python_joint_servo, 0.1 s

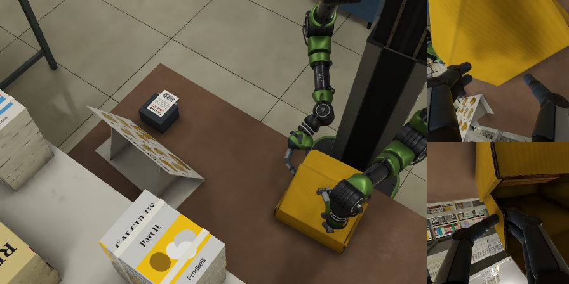R joints -32 -32 108 -76 -50 -8, 430 -123 131, 86 36 -36, -35 93 10, 0, tips 0 -6 143, 12 7 147, -12 7 146. L joints -17 23 85 -3 -102 -125, 534 21 192, -40 -39 -83, 67 49 -56, 89, tips 0 54 146, 12 -53 147, -12 -53 146. Torso joints 734. Base. Camera 1279 115 1730, -43 -30 -85, -53 85 -3
right.servo_j([-0.558, -0.559, 1.887, -1.318, -0.870, -0.142])
right.gripper.move(0.000)
right.move_thumb(0.000, -0.006, 0.143)
right.move_index(0.012, 0.007, 0.147)
right.move_middle(-0.012, 0.007, 0.146)
left.servo_j([-0.290, 0.398, 1.492, -0.054, -1.777, -2.185])
left.gripper.move(0.089)
left.move_thumb(0.000, 0.054, 0.146)
left.move_index(0.012, -0.053, 0.147)
left.move_middle(-0.012, -0.053, 0.146)
torso.move(0.734)
base.move(0.000, 0.000, 0.000)

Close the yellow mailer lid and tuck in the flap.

right.servo_j([-0.549, -0.556, 1.885, -1.299, -0.862, -0.165])
right.move_thumb(0.000, 0.016, 0.131)
right.move_index(0.012, -0.024, 0.125)
right.move_middle(-0.012, -0.018, 0.132)
left.servo_j([-0.288, 0.597, 1.010, -0.012, -1.657, -2.266])
left.gripper.move(0.090)
